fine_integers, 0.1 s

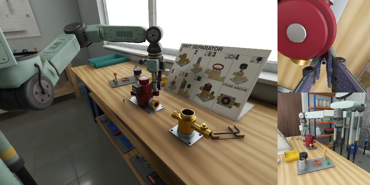R 699 -138 98, 1 0 -100, 98 18 0, 9. Base. Camera 178 -501 390, 65 61 -45, 65 -75 -7
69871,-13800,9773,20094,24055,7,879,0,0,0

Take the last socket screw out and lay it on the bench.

69875,-13765,9981,20053,24106,9,709,-10,0,0
